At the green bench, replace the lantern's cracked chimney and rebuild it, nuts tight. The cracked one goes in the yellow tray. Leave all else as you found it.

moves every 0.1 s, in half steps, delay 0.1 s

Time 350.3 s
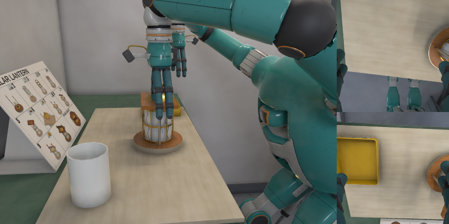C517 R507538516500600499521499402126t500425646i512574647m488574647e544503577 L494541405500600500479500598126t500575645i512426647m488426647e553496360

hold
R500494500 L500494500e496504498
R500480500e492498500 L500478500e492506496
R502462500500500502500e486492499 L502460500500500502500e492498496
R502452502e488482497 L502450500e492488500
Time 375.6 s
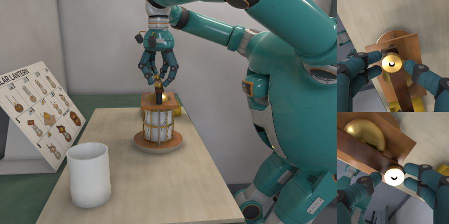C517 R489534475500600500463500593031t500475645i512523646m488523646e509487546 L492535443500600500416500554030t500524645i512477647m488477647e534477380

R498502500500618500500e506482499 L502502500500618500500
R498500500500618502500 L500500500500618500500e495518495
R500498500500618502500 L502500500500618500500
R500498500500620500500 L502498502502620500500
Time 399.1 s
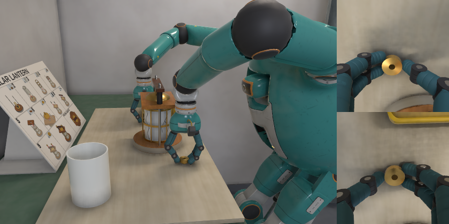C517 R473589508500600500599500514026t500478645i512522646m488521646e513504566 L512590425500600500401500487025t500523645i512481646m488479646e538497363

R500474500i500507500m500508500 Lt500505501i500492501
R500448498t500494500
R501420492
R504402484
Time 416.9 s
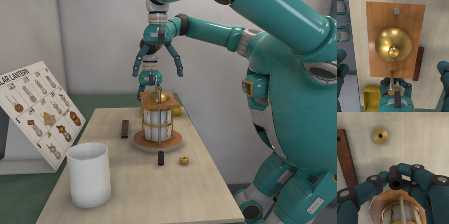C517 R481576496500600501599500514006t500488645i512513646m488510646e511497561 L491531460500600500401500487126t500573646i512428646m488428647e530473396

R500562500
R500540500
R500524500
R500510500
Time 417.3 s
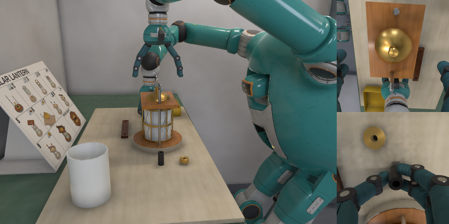C517 R481586496500600500599500514006t500488645i512513646m488510646e510502560 L491531460500600500401500487126t500573646i512428646m488428647e530473396

hold
R500500500498500500500
hold
hold
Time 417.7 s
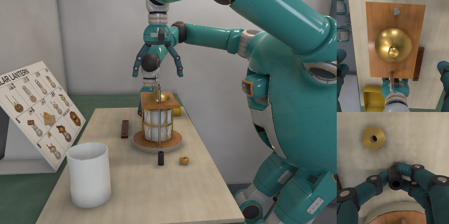C517 R481587496500600500599500514006t500488645i512513646m488510646e510502560 L491531460500600500401500487126t500573646i512428646m488428647e530473396

R500498500t500512494i500489495m500492497 L498522500
Rt500504498i500496498m500497499 L498544500
R500498500t500499500i500501500m500501500 L500560500
Rt500498500i500502500m500502500 L500564502
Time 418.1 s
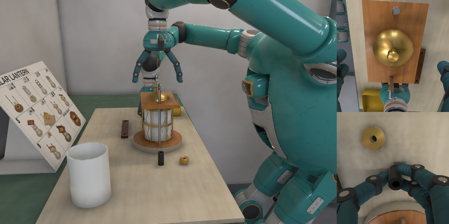C517 R481586496500600500599500514009t500487645i512515647m488511646e510502560 L491541460500600500401500487126t500573646i512428646m488428647e528477395

Rt500497500i500503500m500503500 L500562502
Rt500496500i500504500m500504500 L500554500e492520497
Rt500491500i500509500m500510500 L500540500e496510499
Rt500493500i500506500m500508500 L500522500
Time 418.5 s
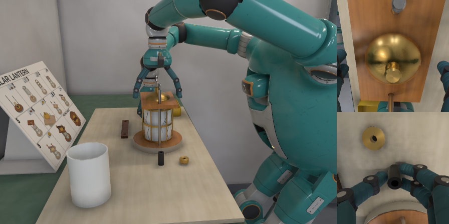C517 R481586496500600500599500514018t500482645i512519647m488516646e510502560 L491551460500600500401500487126t500573646i512428646m488428647e526481395

Ri500503500 L500508500
L500504500
hold
hold
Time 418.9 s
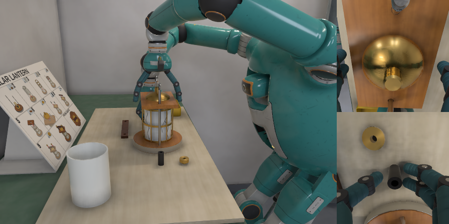C517 R481586496500600500599500514027t500477645i512522647m488521646e510502560 L491552460500600500401500487126t500573646i512428646m488428647e526481395

Lt500496500i500505500m500504500
Lt500488500i500512500m500512500
Li500512500m500512500
Lt500491500i500510500m500511500
Lt500498500i500501500m500499500
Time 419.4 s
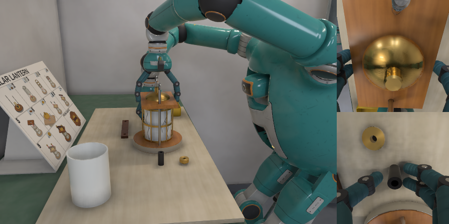C517 R481586496500600500599500514027t500477645i512522647m488521646e510502560 L491552460500600500401500487108t500564645i512438646m488439647e526481395

L500498500t500496502i500505501m500503501
Lt500488503i500510502m500509502
Lt500483503i500515502m500515502
Li500514502m500513502
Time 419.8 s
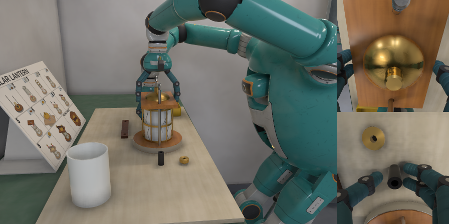C517 R481586496500600500599500514027t500477645i512522647m488521646e510502560 L491552460500600500401500487106t500563646i512440647m488440647e526481395

Lt500481501i500517501m500516501
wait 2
Lt500481502
Rt500495500i500504500m500505500 L500498500
Rt500487500i500512500m500513500 L500488500
R500494500t500479500i500520500m500521500 L500472500
R500468500t500475500i500525500m500525500 L500446500
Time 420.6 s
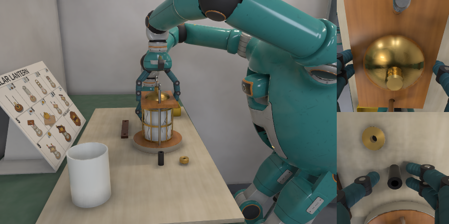C517 R481585496500600500599500514057t500462646i512536647m488536647e510502560 L491548460500600500401500487106t500564646i512440647m488440647e527480395

R500436500t500473500i500528500m500527500 L500426500
R500408500t500473500i500528500m500528500 L498410500
R500396498e514448504 L501408496
R502398488502506500500i500510499e509448493 L504418482
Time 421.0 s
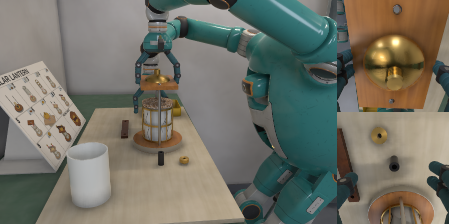C517 R481568496500600499599500514114t500434646i512565647m488565647e513493562 L491532460500600500401500487106t500564646i512440647m488440647e530473395

R505408474502512498500 L511438463
R513420447500522498500 L518468436
R518430422500530500500 L525494416
R522436410502534500500 L528514405e539504414
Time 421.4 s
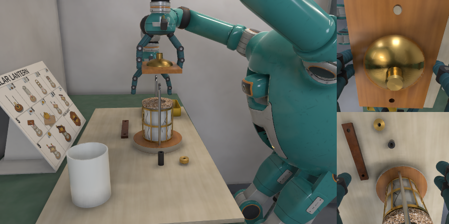C517 R484550485500600499600500498120t500431646i512568647m488568647e512485554 L494524448500600500401500487106t500564646i512440646m488440647e536470384

R522434410502536500500e496458421 L531518401e545506413
R523436412500536500500e502456420 L531518401e549512416
R523436414500536502500 L531516401e553516418
R519450428500530500500 L531520401e556520423
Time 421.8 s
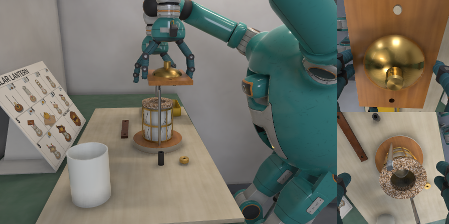C517 R489536466500600500596500471120t500431646i512568647m488568647e512476537 L501529426500600500401500487106t500564646i512440646m488440647e546473366

R513460445500522500500 L529522403e559520431
R506482470 L525542413e552528440
L521560428e543534449
L517580448e531532462
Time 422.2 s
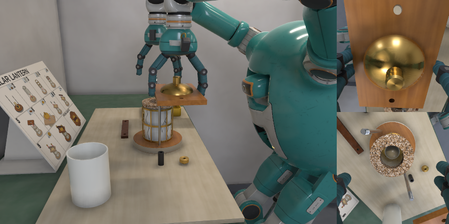C517 R490530458500600500593500462120t500431646i512568647m488568647e513473529 L507540406500600500401500487106t500564646i512440646m488440647e558479352

R500502502 L513594463e517532474
L508598471e506532483
L508600471
L508596471
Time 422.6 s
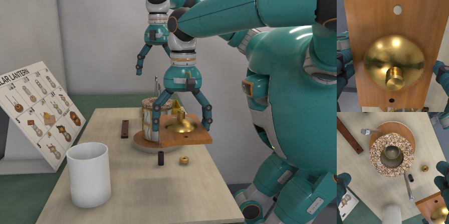C517 R490530458500600500593500462120t500431646i512568647m488568647e513473530 L508559400500600500401500487106t500564646i512440646m488440647e560486347

L510600471
L510598471
L510594473e497528494
L507574481
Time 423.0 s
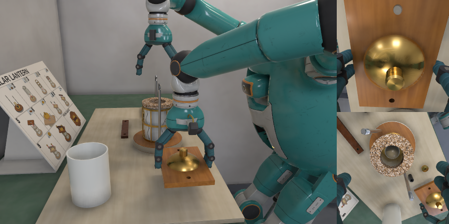C517 R490530458500600500593500462120t500431646i512568647m488568647e513473530 L510583393501600500401501487106t500564646i512440646m488440647e560494345

L504556488
L502538496
L500520498
L500508500
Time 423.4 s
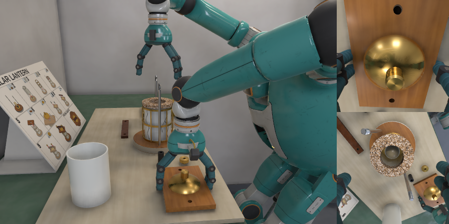C517 R490531458500600500593500462120t500431646i512568647m488568647e513473530 L511590392500600501401500487106t500564646i512440646m488440647e559497345

hold
R500500500
hold
R500504500 Lt500485502i500512501m500511501
R500524500 Lt500495501i500504501m500504501
R500550502 L500500500t500501500i500499500m500499500
